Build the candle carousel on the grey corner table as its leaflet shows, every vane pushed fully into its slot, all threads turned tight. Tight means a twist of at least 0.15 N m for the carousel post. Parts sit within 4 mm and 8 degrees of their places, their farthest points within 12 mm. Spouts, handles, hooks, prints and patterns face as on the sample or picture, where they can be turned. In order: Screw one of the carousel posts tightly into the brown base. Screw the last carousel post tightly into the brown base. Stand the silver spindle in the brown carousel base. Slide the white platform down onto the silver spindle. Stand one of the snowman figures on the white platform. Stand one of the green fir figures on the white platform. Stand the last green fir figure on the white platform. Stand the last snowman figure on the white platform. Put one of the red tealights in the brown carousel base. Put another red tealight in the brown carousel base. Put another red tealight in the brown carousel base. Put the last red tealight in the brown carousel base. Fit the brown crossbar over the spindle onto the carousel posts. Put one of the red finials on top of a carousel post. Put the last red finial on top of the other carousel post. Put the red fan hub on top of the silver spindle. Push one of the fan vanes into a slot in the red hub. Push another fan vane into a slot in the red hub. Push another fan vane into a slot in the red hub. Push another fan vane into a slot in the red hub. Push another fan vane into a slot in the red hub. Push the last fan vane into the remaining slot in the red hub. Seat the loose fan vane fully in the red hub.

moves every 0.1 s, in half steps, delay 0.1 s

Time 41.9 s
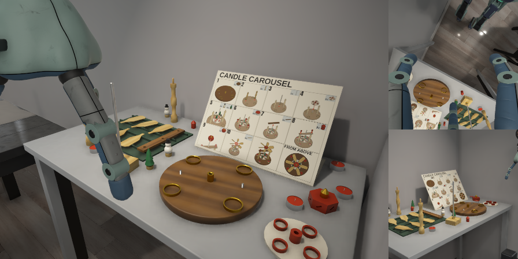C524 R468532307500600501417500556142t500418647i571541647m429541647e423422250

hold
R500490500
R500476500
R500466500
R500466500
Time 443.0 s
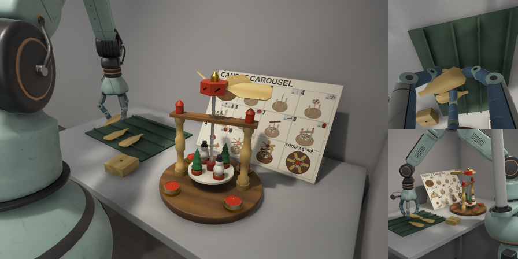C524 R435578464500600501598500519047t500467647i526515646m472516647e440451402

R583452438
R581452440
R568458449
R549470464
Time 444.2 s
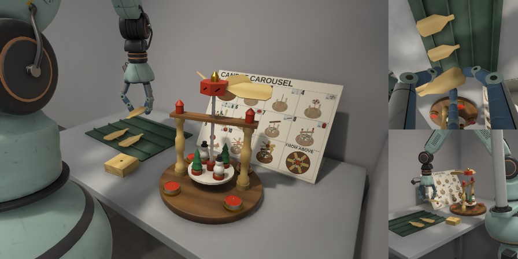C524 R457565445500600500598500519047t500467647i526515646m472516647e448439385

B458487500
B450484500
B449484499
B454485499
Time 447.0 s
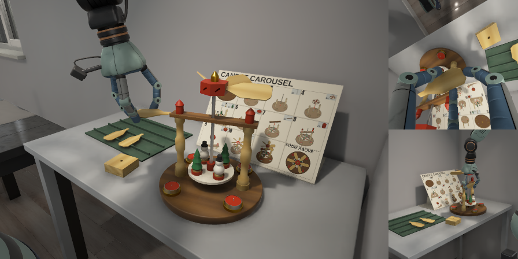C524 R472544380524597503490499600047t500467647i526515647m473516647e436423320

R546464449479428484500
R550462452477428484500
R554462454475428484500
R555464458473430484500
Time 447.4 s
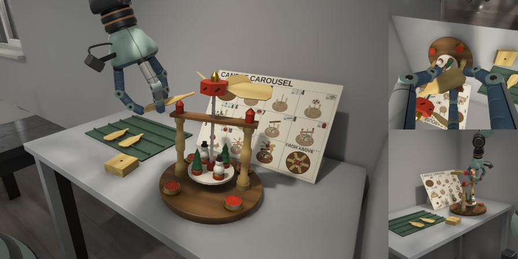C524 R483536369534594504441518579047t500467647i526515647m473516647e431420309

R559466464473430484500
R560466471471432484500
R564466471469430484500
R566466475467432483500
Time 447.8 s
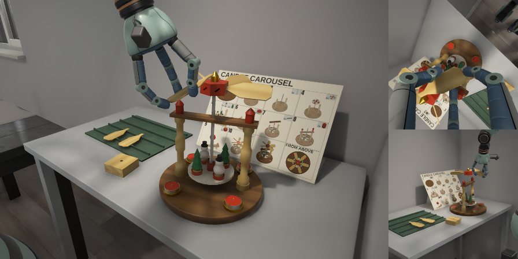C524 R496528362542591504414539534047t500467647i526515647m473516647e428420305

R568468477467434483500
R572470481465432481500
R569472483463436483500
R569474485463438483500
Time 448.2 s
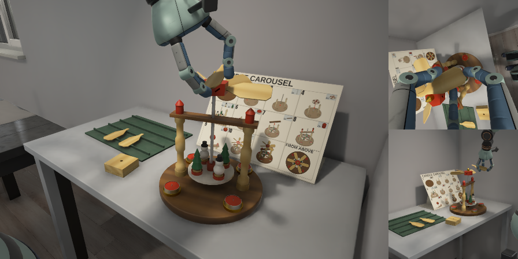C524 R512522358551586504416550479047t500467647i526515647m473516647e428420306

R567478487465442483500
R553488490471454486500
R533496492479470490500
R516500497488484495500
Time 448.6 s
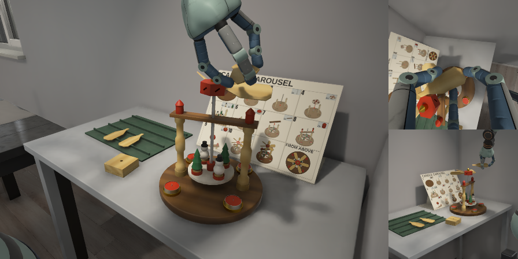C524 R523519355557582505435549442047t500467647i526515647m473516647e430420308

hold
hold
hold
R490514497
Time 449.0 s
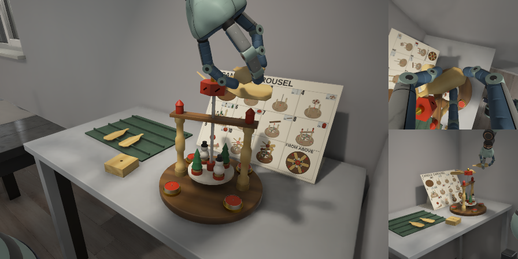C524 R524519355558582505437548439047t500467647i526515647m473516647e430420309

R480528496502500502500
R470542494502500504500
R468546494500498504500
R474538500
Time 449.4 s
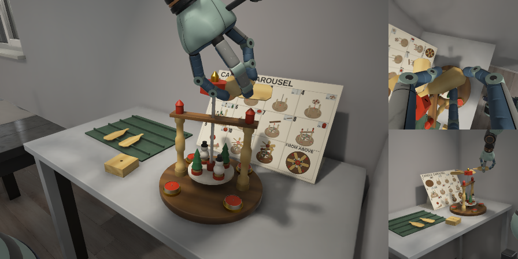C524 R518527354556583505436547439047t500467647i526515647m473516647e431420309

R481524507500500502500
R489514509
R495504510
R500500506
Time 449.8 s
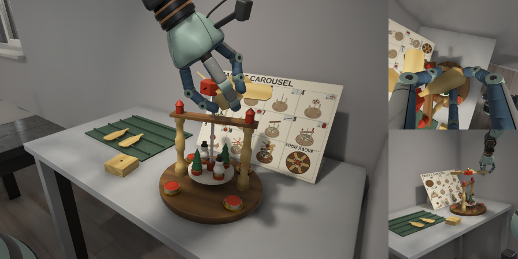C524 R516530356555583505436547439047t500467647i526515647m473516647e432421310

hold
R500500500
hold
hold
R500500504
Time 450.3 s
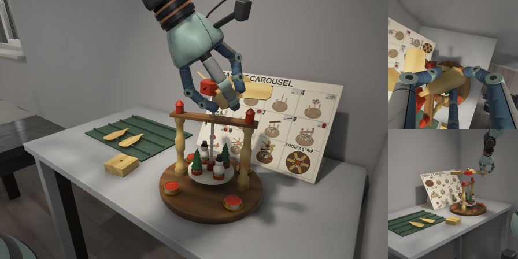C524 R516530356555583505436547439047t500467647i526515647m473516647e432421310

R499500508
hold
hold
hold
R497500508
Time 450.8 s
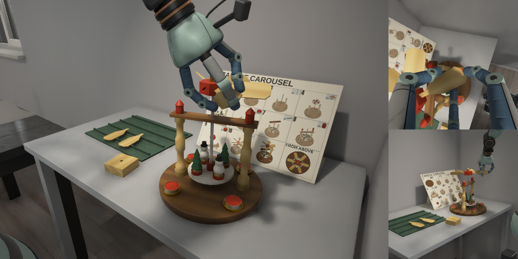C524 R516530357555583505436547439047t500468646i527515647m473517647e433421311

R497502512
R499502514i496498498m502496499
R499500516
R497500516502502498500
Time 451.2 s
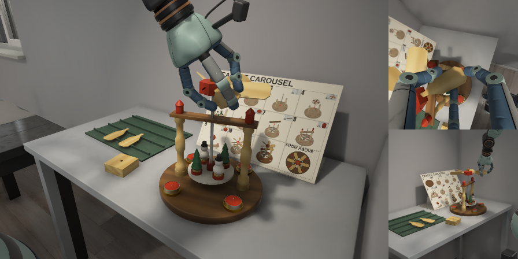C524 R515530359555583505436546439048t500468646i527515647m473517646e434421312

R497500514
hold
hold
hold
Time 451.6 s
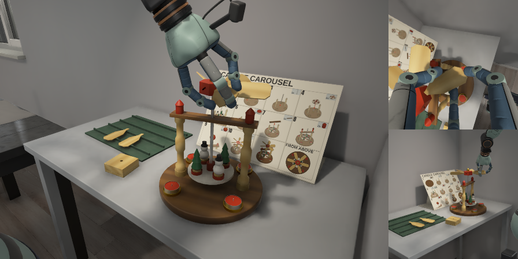C524 R515530361556583505436547440048t500468646i527515646m474517646e434421312

R500500500
hold
R500500502
hold
R500500500
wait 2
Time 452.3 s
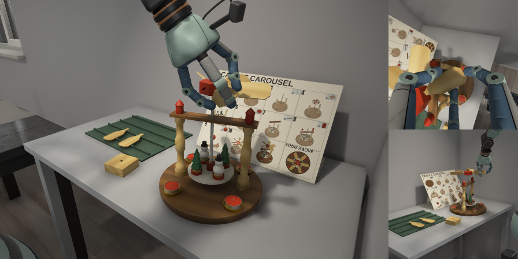C524 R515530360556583505436548440047t500468646i526515646m473517646e434421312

Ri495499499m501495499
Rt500502499i496499499m501497499
R502500504t500501500i499500500m500499500
R502498506t500499500i502500500m499501500
Rt500496500i503501500m497502500
R500500504t500494500i505502500m495502500
Rt500494500i505503500m494502500
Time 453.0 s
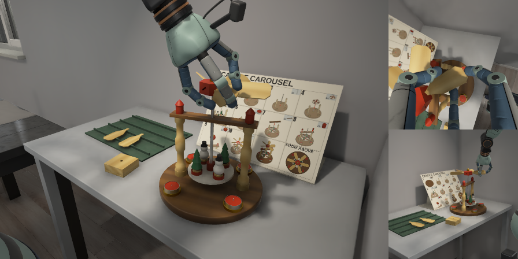C524 R515530361556583505436548440053t500465646i530517647m471518647e434421312

Rt500497500i505503500m496501500
Ri502502500
R500498496
R497494490
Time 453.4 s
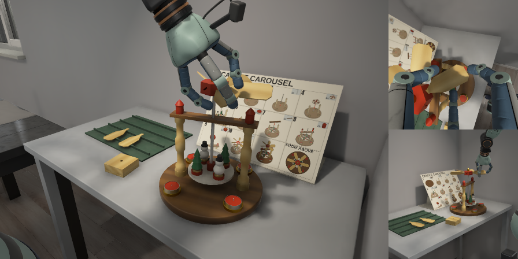C524 R515530361556583505436548440062t500461646i535520647m467520647e434421312

R489488487
R468476498
R445474514
R425498538
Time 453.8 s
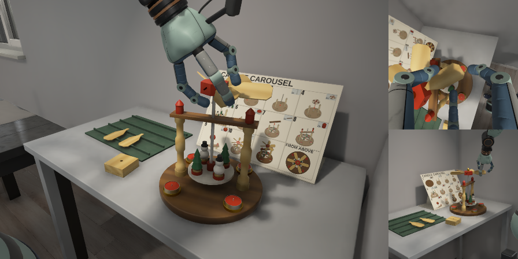C524 R510526360556583506436548440062t500461646i534520647m466520647e429420306

R413528559
R410548571
R414556576
R418558576500502504500
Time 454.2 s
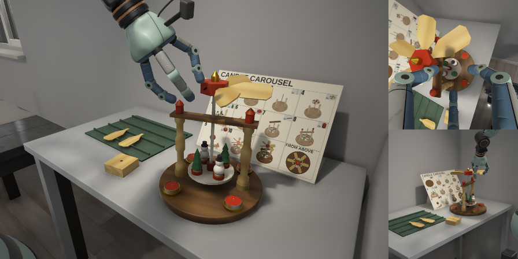C524 R492532373557582505436548440062t500461646i534520647m466520647e434421314

R422556576503504508500
R426558579507512515500
R429560585510520523500
R433558587512524527500
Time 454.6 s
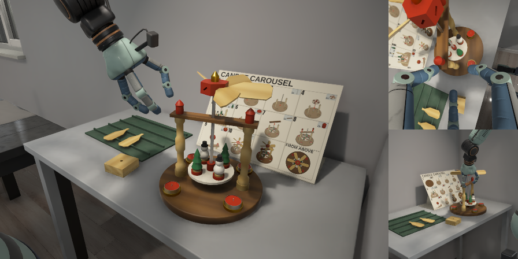C524 R475545390551586504429545446062t500461646i534520647m466520647e436427333

R435558589512524529500
R437556589510526527500
R439554594510526527500
R437550593508526527500
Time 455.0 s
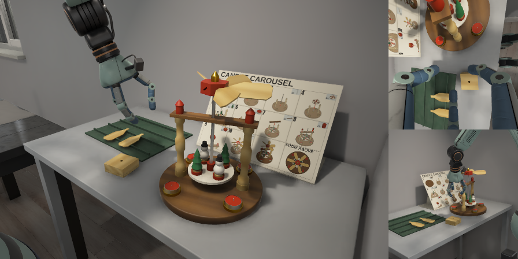C524 R460557409534594502412533464062t500461646i534520647m466520647e436436351

R437548593506526527500
R435546591506528527500
R433546593506528527500
R431544591504528526500
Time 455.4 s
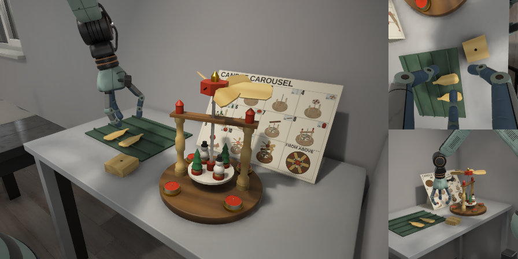C524 R445567429516599501403516484062t500461646i534520647m466520647e434449367

R431546589502526524500
R433552583503518518500
R438558573501510510500
R462556547502504504500
